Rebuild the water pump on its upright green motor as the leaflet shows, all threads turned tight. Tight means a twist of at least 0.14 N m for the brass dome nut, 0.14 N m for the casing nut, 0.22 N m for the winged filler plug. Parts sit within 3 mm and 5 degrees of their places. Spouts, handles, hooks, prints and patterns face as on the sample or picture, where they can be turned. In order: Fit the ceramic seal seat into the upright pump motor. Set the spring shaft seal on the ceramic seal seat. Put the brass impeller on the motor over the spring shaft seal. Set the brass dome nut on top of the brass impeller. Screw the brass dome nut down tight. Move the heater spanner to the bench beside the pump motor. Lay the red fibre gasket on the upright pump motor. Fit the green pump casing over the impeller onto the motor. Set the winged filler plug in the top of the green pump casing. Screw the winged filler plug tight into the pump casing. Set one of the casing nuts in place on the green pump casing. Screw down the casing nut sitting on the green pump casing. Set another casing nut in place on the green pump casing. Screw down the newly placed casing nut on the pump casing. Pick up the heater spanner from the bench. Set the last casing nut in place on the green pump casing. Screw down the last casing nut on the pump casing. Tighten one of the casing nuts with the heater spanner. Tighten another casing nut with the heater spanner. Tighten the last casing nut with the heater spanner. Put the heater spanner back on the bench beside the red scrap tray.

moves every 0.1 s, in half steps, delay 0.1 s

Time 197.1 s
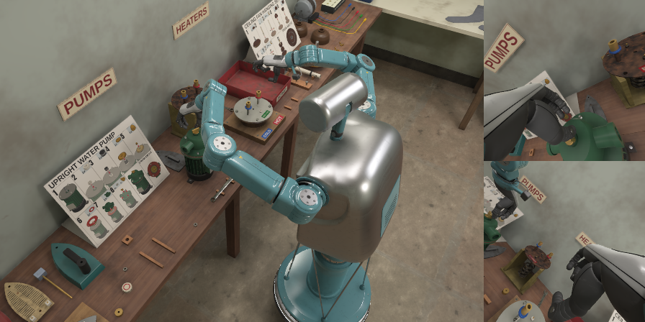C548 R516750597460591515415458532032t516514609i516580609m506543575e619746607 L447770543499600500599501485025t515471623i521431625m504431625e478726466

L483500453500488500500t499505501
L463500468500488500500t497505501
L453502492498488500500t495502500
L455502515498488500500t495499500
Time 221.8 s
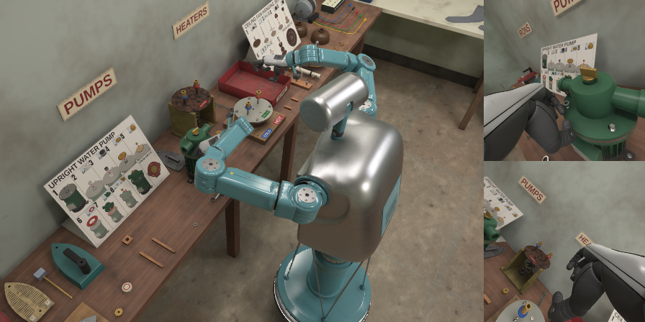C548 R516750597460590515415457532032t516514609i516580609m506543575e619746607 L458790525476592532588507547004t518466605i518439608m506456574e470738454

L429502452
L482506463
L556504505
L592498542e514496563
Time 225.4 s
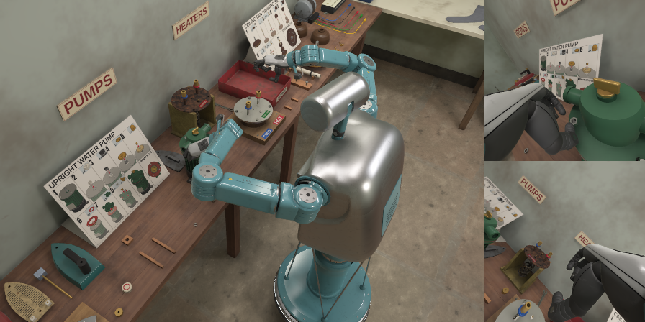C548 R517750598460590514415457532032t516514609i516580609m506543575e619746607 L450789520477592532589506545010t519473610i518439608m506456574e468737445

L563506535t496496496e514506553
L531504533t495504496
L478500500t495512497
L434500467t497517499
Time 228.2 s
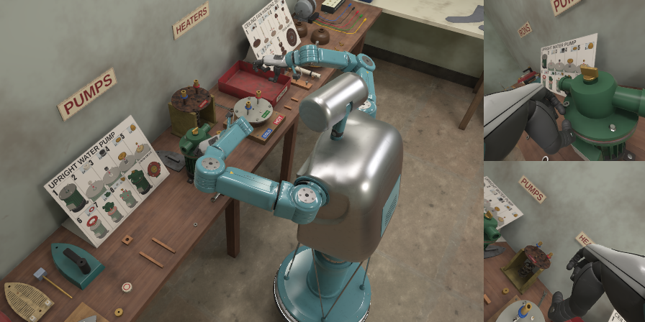C548 R516750597460591515415457532032t516514609i516580609m506543575e619746607 L458790525476592532588507547005t517467606i518439608m506456574e470738454

L423504453
L470506459e491498454
L504502476e497492479
hold
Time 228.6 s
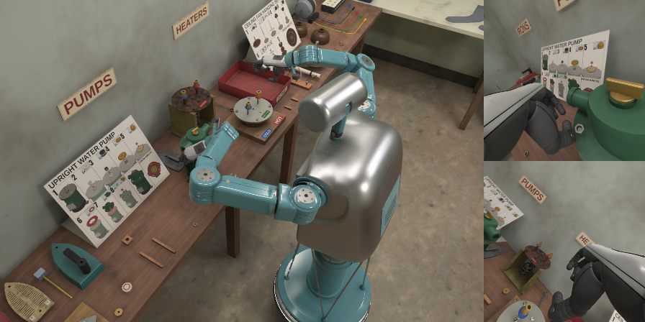C548 R516750597460591514415458532032t516514609i516580609m506543575e619746607 L446791517477592532588506547006t517468607i518438608m506456574e468738443

hold
hold
L502500500
hold
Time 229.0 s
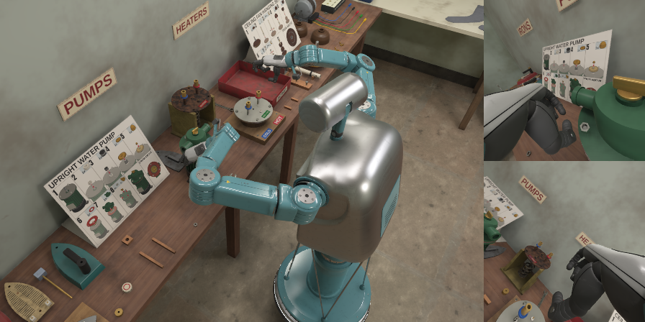C548 R516750597460591515415458532032t516514609i516580609m506543575e619746607 L447791515476592532588506547006t517468607i518438608m506456574e468738442

L502500500
hold
hold
L552500527
L593500554
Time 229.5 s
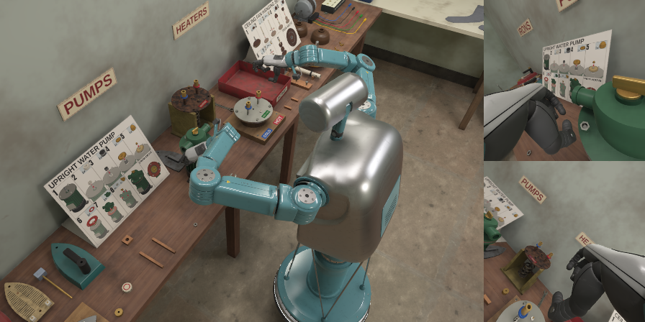C548 R516750597460591515415458532032t516514609i516580609m506543575e619746607 L447791515476592532588506547006t517468607i518438608m506456574e468738442

L568500556
L504500535e511498534
L438502492e494494477
L404502458e484496437
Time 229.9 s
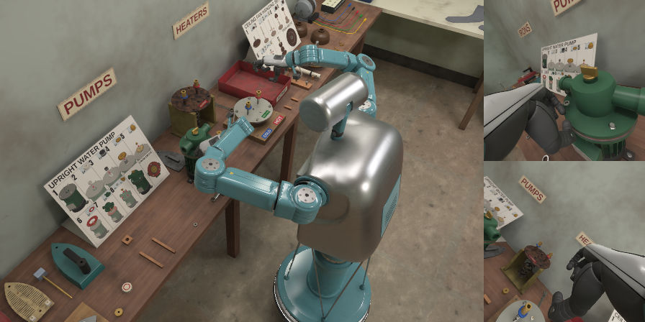C548 R516750597460591515415457532032t516514609i516580609m506543575e619746607 L459790525476592532588507547005t517467606i518438608m506456574e470738454

L425504453e484500435
L483504465e492498460
L558502505e503500517
L594498542e514500563
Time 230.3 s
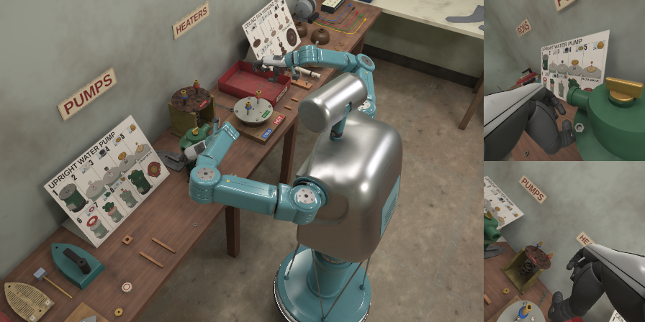C548 R516750597460591514415458532032t516514609i516580609m506543575e619746607 L447791517477592532588506547006t517468607i518438608m506456574e468738443

L565502551
L502500535
L438500492
L404502458
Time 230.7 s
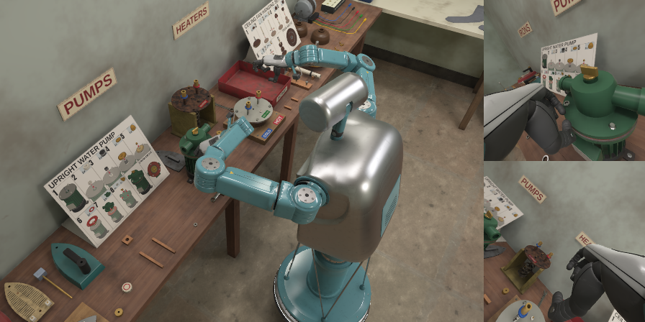C548 R516750597460591515415458532032t516514609i516580609m506543575e619746607 L459790525476592532588507547005t517467606i518438608m506456574e470738454

L425504453e486494437
L476508460
L550506504
L592498542
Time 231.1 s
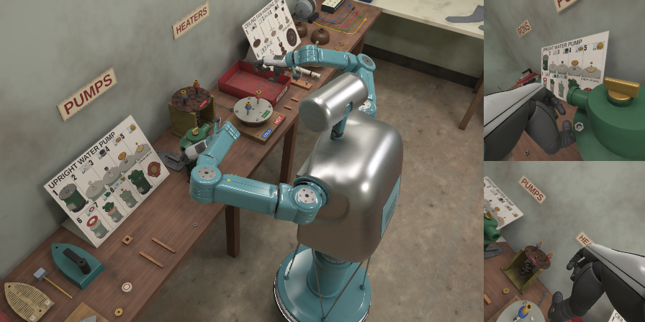C548 R516750597460591515415458532032t516514609i516580609m506543575e619746607 L447791517476592532588506547006t517468607i518438608m506456574e468738444

L565498551
L505502533
L440502492e494494477
L406502458e484494437
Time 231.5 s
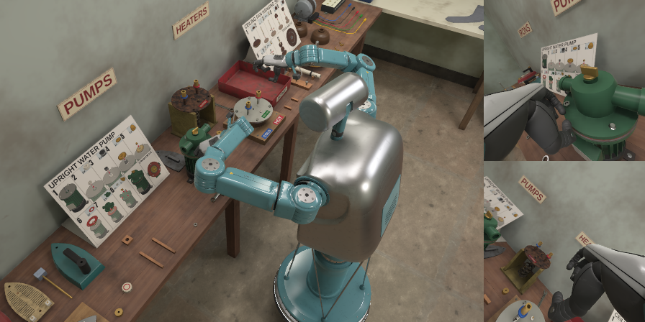C548 R516750597460591515415458532032t516514609i516580609m506543575e619746607 L459790525476592532588507547005t517467606i518438608m506456574e470739454

L425504451e486496437
L480506462
L556502507
L594498544
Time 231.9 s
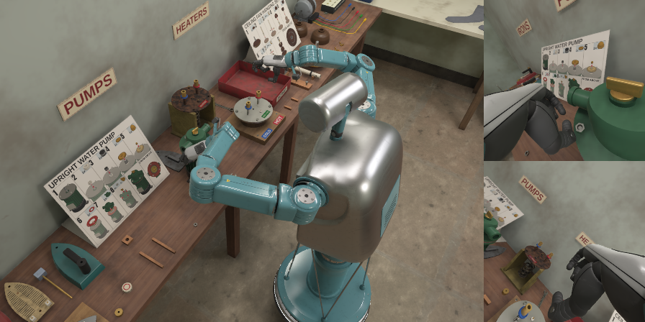C548 R516750597460591515415458532032t516514609i516580609m506543575e619746607 L447791517477592532588506547006t517468607i518438608m506456574e468738443

L565500551
L503500533e509494530
L438500492
L406502458
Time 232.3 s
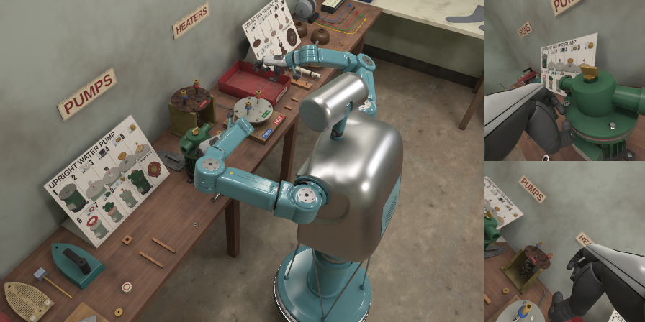C548 R516750597460591515415458532032t516514609i516580609m506543575e619746607 L459790525476592532588507547005t517467606i518438608m506456574e470738454

L425504451
L476504462
L532498493
L554490517e507492532
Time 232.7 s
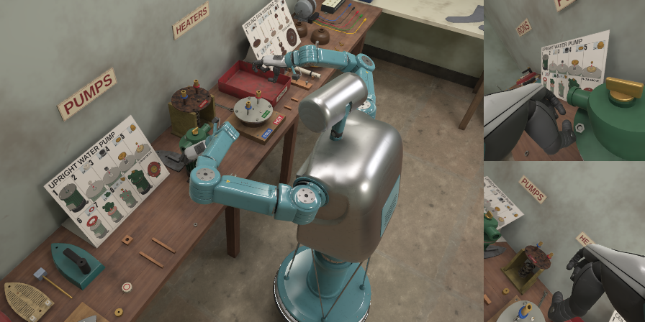C548 R516750597460591515415458532032t516514609i516580609m506543575e619746607 L447791517477592532588506547006t517468607i518438608m506456574e468738443

L538496518e507490530
L513500508
hold
hold
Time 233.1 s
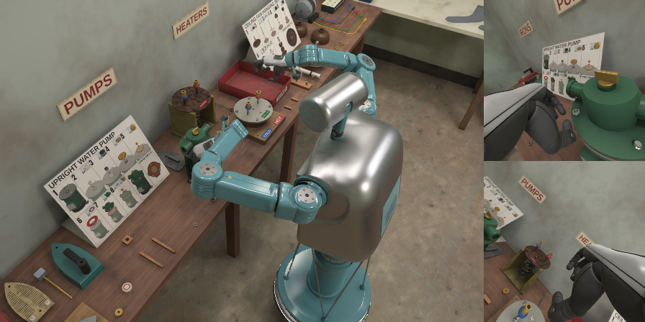C548 R516750597460591515415458532032t516514609i516580609m506543575e619746607 L454790519476592532588507547006t517468607i518438608m506456574e469737447

hold
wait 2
L498500500
L496500499
hold
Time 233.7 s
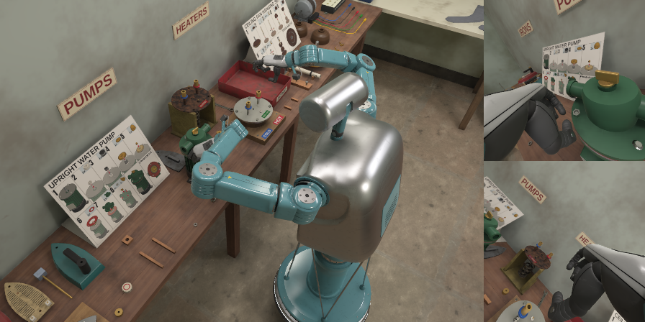C548 R516750597460591515415458532032t516514609i516580609m506543575e619746607 L454790519476592532588506547006t517468607i518438608m506456574e469737447

hold
hold
L524504514
L544506528
L529504535
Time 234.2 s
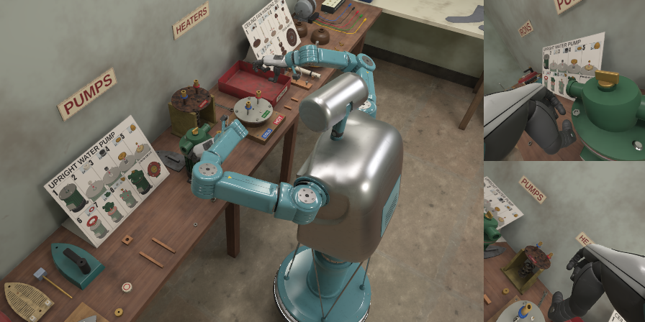C548 R516750597460591515415458532032t516514609i516580609m506543575e619746607 L455790520476592532588506547006t517468607i518438608m506456574e469737449

L489500529
L438500494
L405502460e484496439
L423504451e486494439
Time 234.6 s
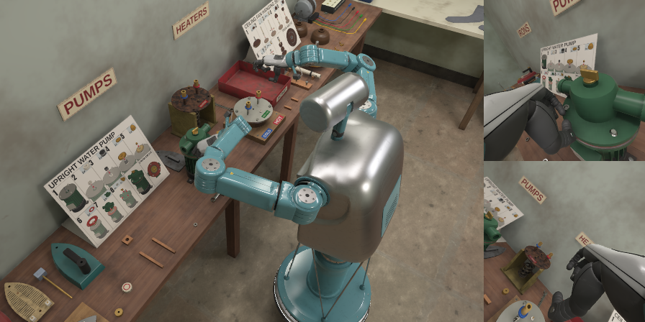C548 R517749597460590515415457532032t516514609i516580609m506543575e619746607 L456790524477592531588506547002t518467606i519445604m506456574e470738452

L478506462500498500500
L556502505
L594496542
L564500553
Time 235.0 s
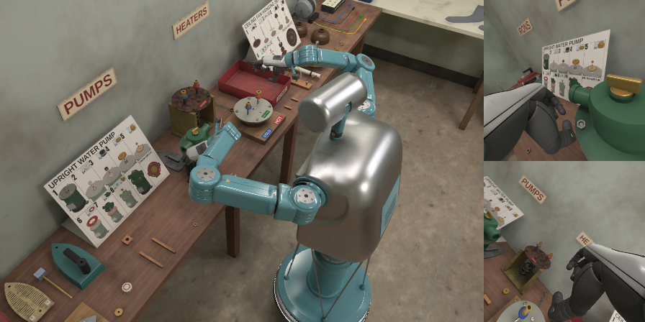C548 R516750597460591515415458532032t516514609i516580609m506543575e619746607 L451791518477592532588506547006t517468607i518438608m506456574e468738445

L502502537e511496534
L438502494e495492479
L404502458e484498439
L423504451e484500435
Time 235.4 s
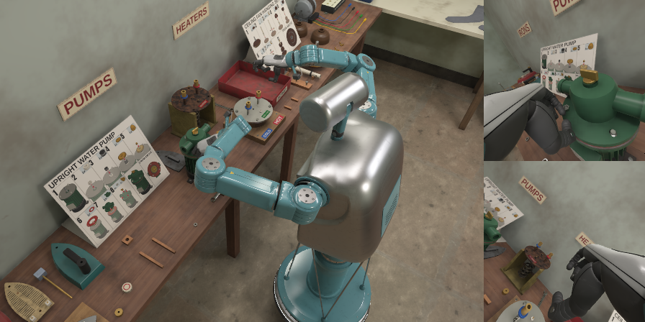C548 R517749597460590515415457532032t516514609i516580609m506543575e619746607 L456790524477592531588506547002t517467606i519444604m506456574e470738452

L478506460
L554502505
L594496542
L562500553e517500568
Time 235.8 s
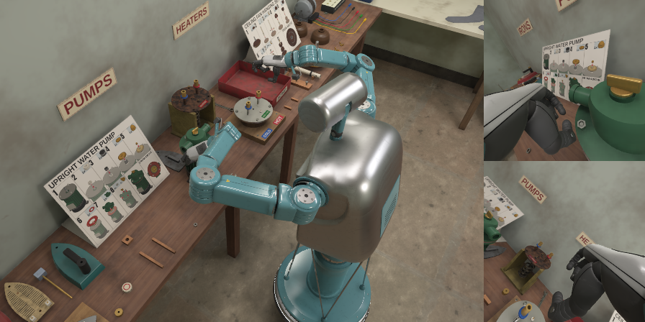C548 R516750597460591515415458532032t516514609i516580609m506543575e619746607 L451791518477592532588506547006t517468607i518438608m506456574e468738445

L502502537e510498536
L438500494e494496477
L406502458e484498439
L421504451
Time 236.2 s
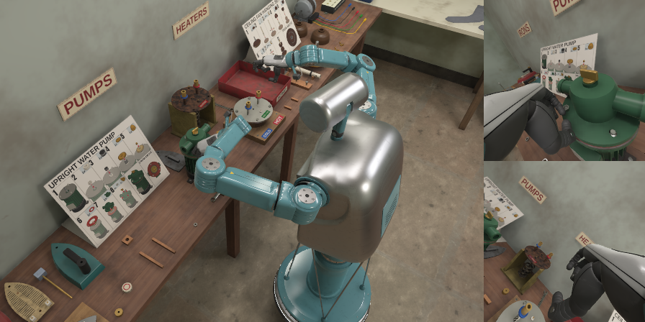C548 R517749597460590515415457532032t516514609i516580609m506543575e619746607 L456790524477592531588506547002t517467606i519445604m506456574e470738452

L477508456
L528514488t500492495
L574512532t500493495e513504559
L564500553t500498499
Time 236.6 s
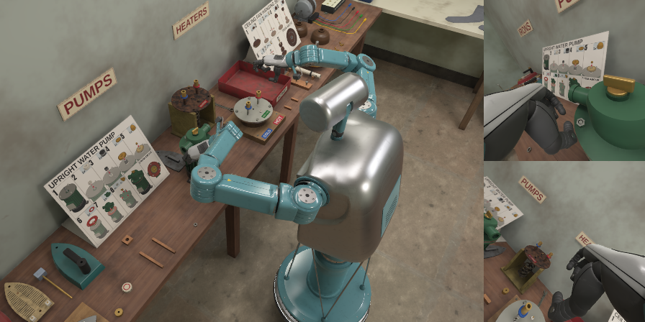C548 R516750597460591515415458532032t516514609i516580609m506543575e619746607 L451791518477592532588506547007t518469607i518438608m506456575e468738445

L508496540
L438502494t500501501
L404504456t500501500
L424506445t500501500e485496433
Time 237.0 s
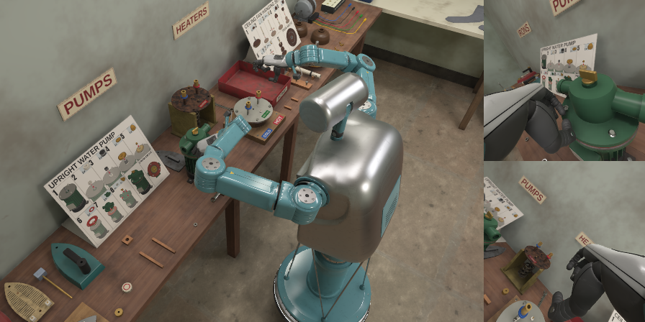C548 R517750597460590515415457532032t516514609i516580609m506543575e619746607 L455790525477592532588506547001t518466606i519445604m506456574e470738453

L478508452
L529514486t498493496
L567514523t496491494
L559502550
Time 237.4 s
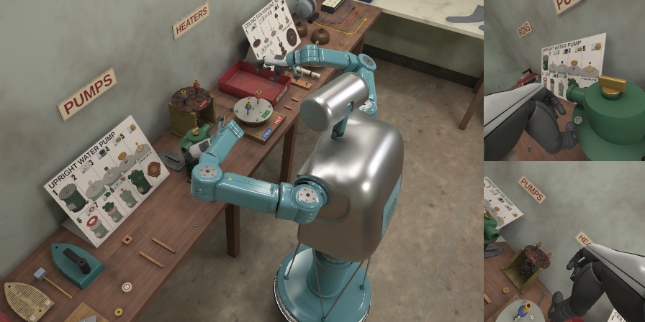C548 R516750597460591515415458532032t516514609i516580609m506543575e619746607 L452790518476592532588506547008t519470608i518438608m506456575e468738446

L508496540t500499499e511496534
L442500497e495492479
L404502458t500501501e484496437
L422504447e484498435
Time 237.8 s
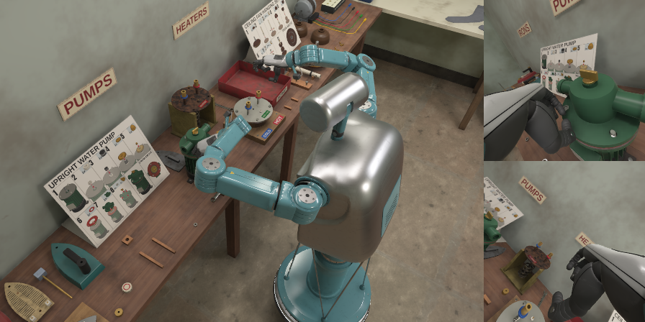C548 R517749597460590515415457532032t516514609i516580609m506543575e619746607 L456790524477592531588506547001t518466605i519446604m506456574e470738452

L476508451
L527516486t499491494
L567514523t496490493
L557506548t497495496
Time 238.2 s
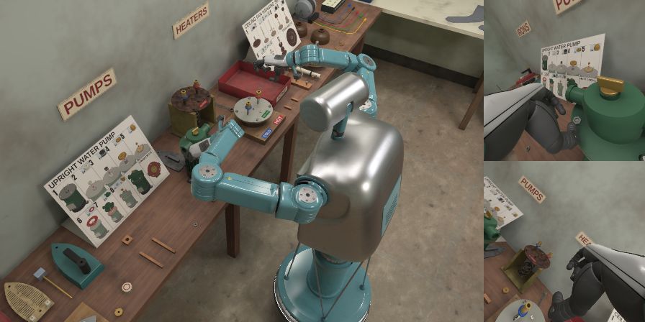C548 R516750597460591515415458532032t516514609i516580609m506543575e619746607 L452790519477592532588506547009t520471609i518438608m506456575e468738446

L510498540t499499500e512496538
L442500497t500501501e495492479
L404502458e484496437
L420504446
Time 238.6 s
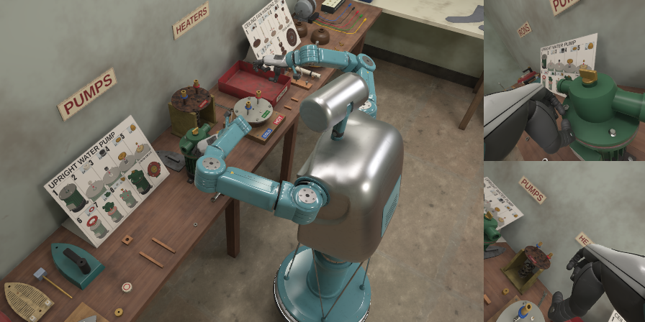C548 R517749597460590515415457532032t516514609i516580609m506543575e619746607 L456790524477592532588506547000t517466605i519446604m506456574e470738452

L476508451
L529516486
L567514523t496490493e511506555
L557504548t497495496e516500563
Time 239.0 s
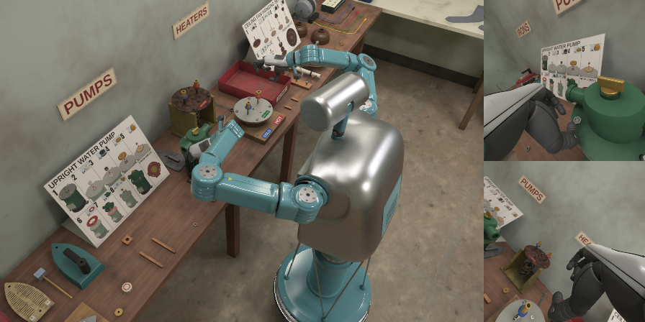C548 R517750597460591515415458532032t516514609i516580609m506543575e619746607 L452790519476592532588506547009t520471609i518438608m506456575e468738446

L510496538t499499499
L442500495t500501501
L404502456t501501500
L422504447t500501501
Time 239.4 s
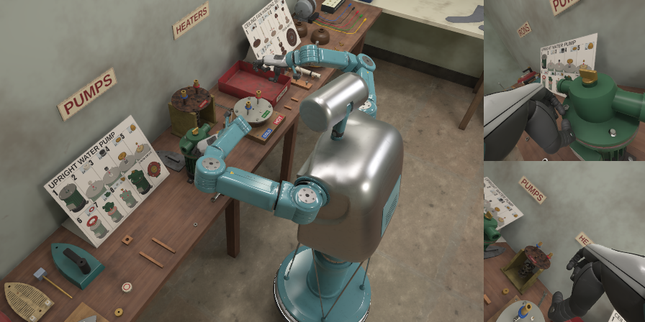C548 R517749597460590515415457532032t516514609i516580609m506543575e619746607 L456790524477592532588506547000t517466605i519446604m506456574e470738452

L475508453t501498499e492496460
L526514488t499493496e502498511
L567514523t496490494e513504557
L559504548t498495497e516504563
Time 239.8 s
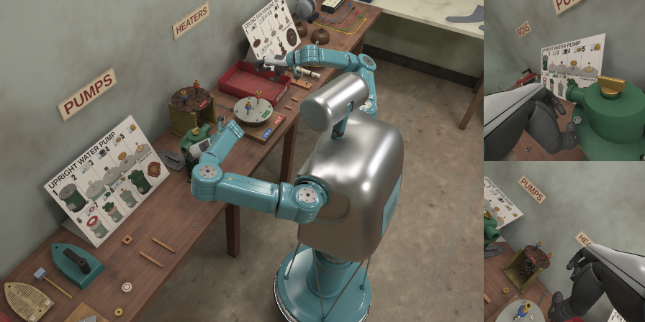C548 R516750597460591515415457532032t516514609i516580609m506543575e619746607 L452790518476592532588506547009t519471609i518438608m506456575e468737446

L510498538t500499498
L442500495t500501501
L404502456
L422502447
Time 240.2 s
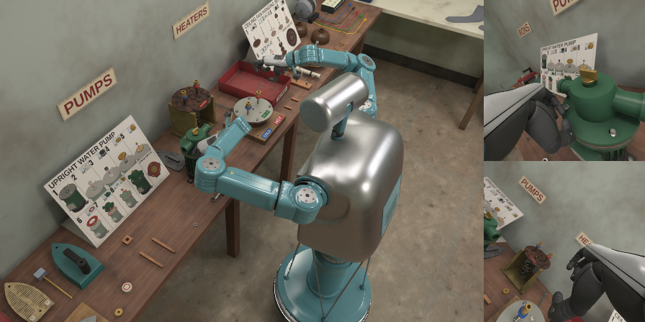C548 R517749597460590515415457532032t516514609i516580609m506543575e619746607 L456790524477592532588506547000t518466605i519446604m506456574e470738452

L471508453e491496456
L504512476e499496494
L527508498t496491494e505498521
L528502513t497494495
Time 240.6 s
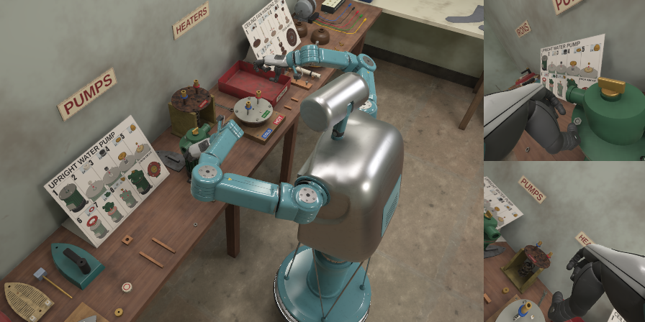C548 R517750597460591514415457532032t516514609i516580609m506543575e619746607 L450789518476592532588506547010t520472610i518438608m506456575e468737445

L517496509t500498499
hold
Lt500501501
Lt500501500
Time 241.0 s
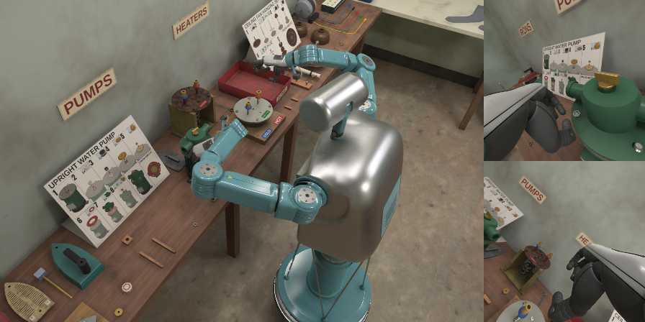C548 R516750597460591515415457532032t516514609i516580609m506543575e619746607 L454790519476592532588506547004t518467606i518438608m506456575e469737447

L502500500
hold
hold
L524504512
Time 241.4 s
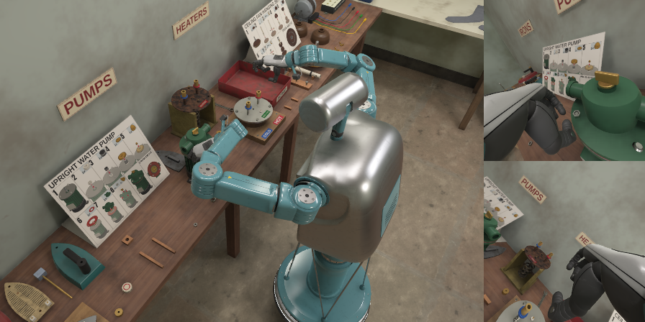C548 R516750597460591515415458532032t516514609i516580609m506543575e619746607 L454790519476592532588506547005t518467606i518438608m506456575e469737447

L542508527
L527506535
L489502529
L438500496
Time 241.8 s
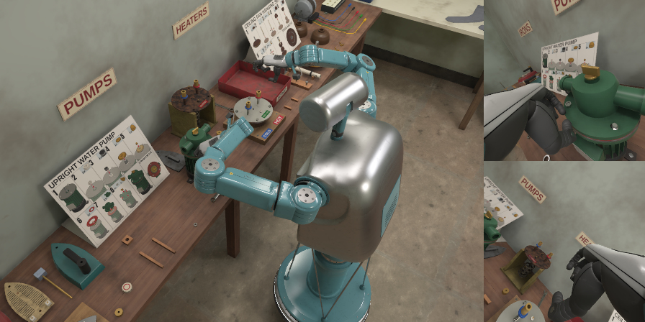C548 R516750597460591515415458532032t516514609i516580609m506543575e619746607 L459791525476592531588506547005t517467606i518438608m506456575e470738453

L403504460e484496439
L420504446
L476508451
L529514486
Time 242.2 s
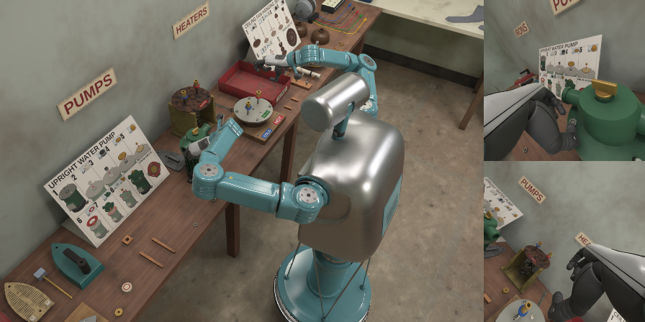C548 R518750598460590515415457532032t516514609i516580609m506543575e619746607 L450789520477592533589506545013t521476612i518439608m506456575e468737446

L567514523t495490493e513504557
L555506546
L508498538t499498499
L442500495t500501501
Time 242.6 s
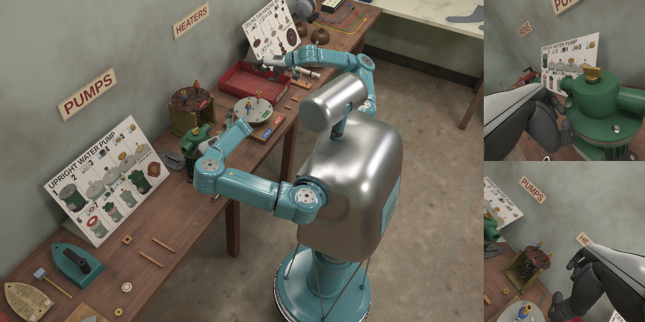C548 R516750597460591515415457532032t516514609i516580609m506543575e619746607 L459791525476592531588507547004t518466605i518438608m506456575e470738453

L406502458
L421504451e485496433
L475508455
L526516488
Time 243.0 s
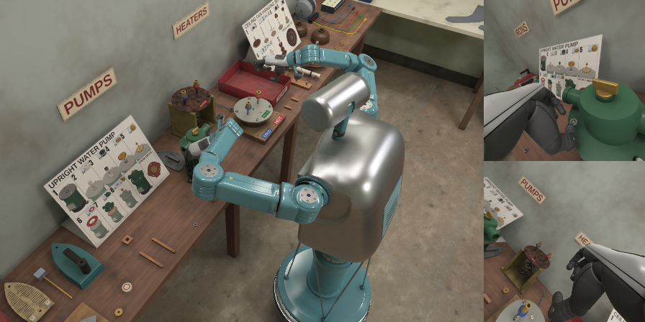C548 R518750598460590515415457532032t516514609i516580609m506543575e619746607 L450789520477592533589506545013t520475612i518439608m506456575e468737446

L567514523t496490493
L558506544e515502559
L510498538
L442500497t500501501
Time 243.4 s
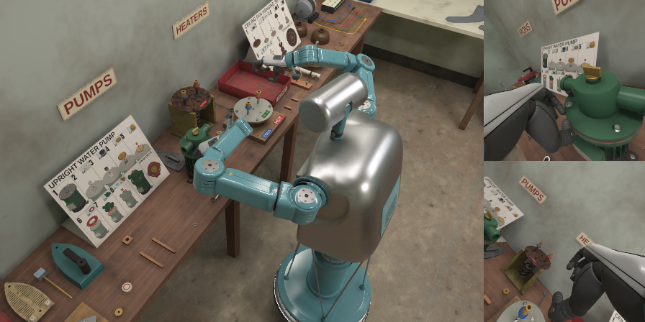C548 R516750597460591515415458532032t516514609i516580609m506543575e619746607 L459791524476592532588506547004t518466605i518438608m506456575e470738453

L404502458
L422504445e485496433
L472508451
L504512474
